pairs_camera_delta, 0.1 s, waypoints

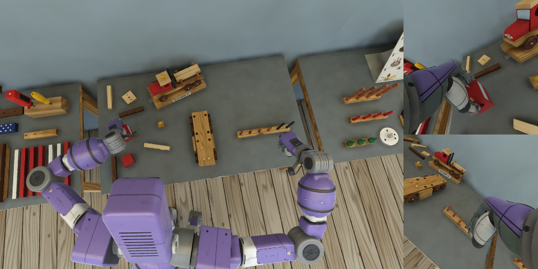R 333 51 960, 1 25 97, -35 -91 23, 0, tips 21 44 80, 17 48 125, 6 44 74, -10 40 66. L -377 -16 1094, 0 25 97, 50 84 -22, 52, tips 15 -12 125, 24 -79 125, 6 -79 125, -10 -41 58. Base. Camera 1181, 0 -25 -97

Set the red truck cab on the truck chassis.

R: position x=+0 y=+0 z=+0 rotation rx=-0.1 ry=-0.1 rz=+0.2 thumb thumb_x=+1 thumb_y=+0 thumb_z=+0 index index_x=+0 index_y=+0 index_z=+0 middle middle_x=+0 middle_y=+0 middle_z=+0 | L: position x=+68 y=+9 z=-15 rotation rx=+0.1 ry=+5.3 rz=+19.0 grip=-14 thumb thumb_x=+1 thumb_y=-25 thumb_z=-4 index index_x=-1 index_y=+13 index_z=-2 middle middle_x=+0 middle_y=+13 middle_z=-3 ring ring_x=+0 ring_y=-1 ring_z=-2 | base forward=+0 left=+0 turn_left=+0.0
